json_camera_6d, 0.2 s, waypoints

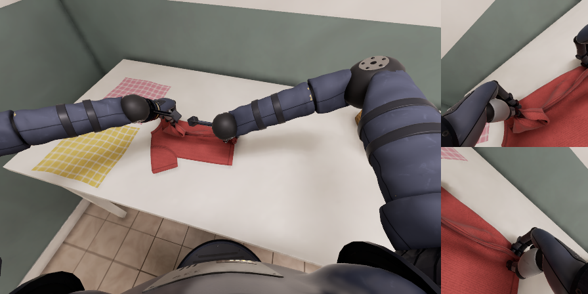R 25 -39 688, 1 53 84, 23 -82 52, 10, tips 15 32 124, 21 57 126, 4 56 125, -12 51 122, -27 52 110. L -179 -98 673, 3 46 89, -22 87 -44, 0, tips 14 -42 126, 22 -53 126, 4 -51 125, -13 -47 121, -27 -49 109. Base. Head -5 55. Camera 559, 0 -57 -82
{"right": {"position": [0.025, -0.039, 0.688], "rotation": [-0.974, -0.186, 0.130, 0.226, -0.824, 0.519], "gripper": 0.010, "thumb": [0.015, 0.032, 0.124], "index": [0.021, 0.057, 0.126], "middle": [0.004, 0.056, 0.125], "ring": [-0.012, 0.051, 0.122], "little": [-0.027, 0.052, 0.110]}, "left": {"position": [-0.179, -0.098, 0.673], "rotation": [0.975, 0.183, -0.128, -0.221, 0.871, -0.438], "gripper": 0.000, "thumb": [0.014, -0.042, 0.126], "index": [0.022, -0.053, 0.126], "middle": [0.004, -0.051, 0.125], "ring": [-0.013, -0.047, 0.121], "little": [-0.027, -0.049, 0.109]}, "base": [0.000, 0.000, 0.000], "head": [-0.086, 0.959]}

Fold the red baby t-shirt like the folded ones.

{"right": {"position": [0.025, -0.041, 0.686], "rotation": [-0.974, -0.185, 0.130, 0.226, -0.824, 0.520], "gripper": 0.007, "thumb": [0.015, 0.033, 0.124], "index": [0.021, 0.055, 0.125], "middle": [0.004, 0.056, 0.125], "ring": [-0.012, 0.051, 0.122], "little": [-0.027, 0.053, 0.110]}, "left": {"position": [-0.178, -0.106, 0.672], "rotation": [0.975, 0.183, -0.128, -0.221, 0.871, -0.438], "gripper": 0.000, "thumb": [0.020, -0.082, 0.106], "index": [0.019, -0.030, 0.116], "middle": [0.005, -0.041, 0.120], "ring": [-0.013, -0.047, 0.121], "little": [-0.027, -0.049, 0.109]}, "base": [0.000, 0.000, 0.000], "head": [-0.088, 0.959]}
